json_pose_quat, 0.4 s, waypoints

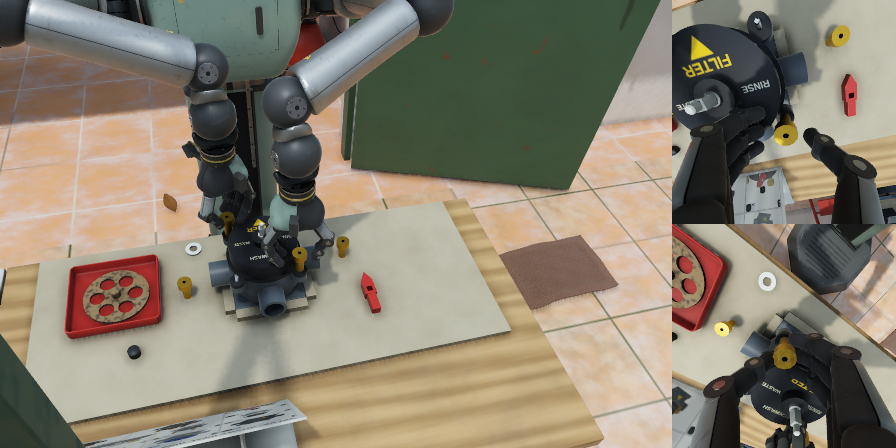R 434 -63 156, -1 -1 -100, -64 77 0, 22, tips 0 -20 145, 23 14 145, 0 20 147, -23 14 145. L 551 54 156, 0 1 -100, 33 95 1, 45, tips 0 32 145, 23 -30 147, 0 -30 146, -23 -30 147. Base. Camera 1189 -75 930, -65 20 -73, 25 97 4
{"right": {"position": [0.434, -0.063, 0.156], "rotation": [0.003, 0.338, -0.941, 0.002], "gripper": 0.022, "thumb": [0.000, -0.020, 0.145], "index": [0.023, 0.014, 0.145], "middle": [0.000, 0.020, 0.147], "ring": [-0.023, 0.014, 0.145]}, "left": {"position": [0.551, 0.054, 0.156], "rotation": [0.001, -0.165, -0.986, -0.004], "gripper": 0.045, "thumb": [0.000, 0.032, 0.145], "index": [0.023, -0.030, 0.147], "middle": [0.000, -0.030, 0.146], "ring": [-0.023, -0.030, 0.147]}, "base": [0.000, 0.000, 0.000]}

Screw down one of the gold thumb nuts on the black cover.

{"right": {"position": [0.432, -0.063, 0.156], "rotation": [0.001, -0.142, -0.990, 0.003], "gripper": 0.007, "thumb": [0.000, -0.015, 0.143], "index": [0.023, 0.016, 0.146], "middle": [0.000, 0.015, 0.145], "ring": [-0.023, 0.016, 0.146]}, "left": {"position": [0.551, 0.055, 0.156], "rotation": [0.003, 0.313, -0.950, -0.005], "thumb": [0.000, 0.032, 0.146], "middle": [0.000, -0.031, 0.146]}}
